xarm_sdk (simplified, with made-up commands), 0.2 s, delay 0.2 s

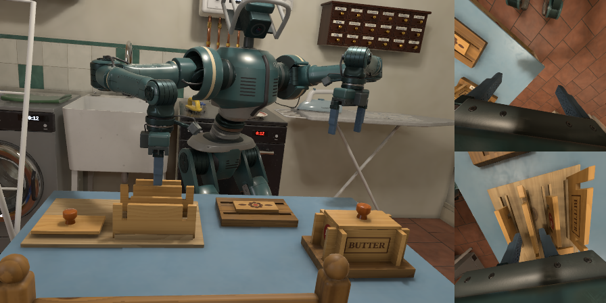R 363 -505 111, 0 0 -100, 89 -46 0, 36. L 478 46 229, 0 0 -100, 0 100 0, 110. Base. Camera 1151 -880 424, -78 57 -26, 57 82 8
right.set_servo_cartesian([363.0, -505.5, 110.9, -179.9, 0.1, 62.8])
right.set_gripper_position(280)
left.set_servo_cartesian([478.5, 45.9, 229.1, -180.0, 0.0, -180.0])
left.set_gripper_position(850)
base.move(0.0, 0.0, 0.0)

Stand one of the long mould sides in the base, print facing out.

right.set_servo_cartesian([363.1, -506.5, 101.8, -180.0, 0.3, 62.7])
right.set_gripper_position(164)
left.set_servo_cartesian([478.4, 45.7, 229.2, -180.0, 0.0, -180.0])
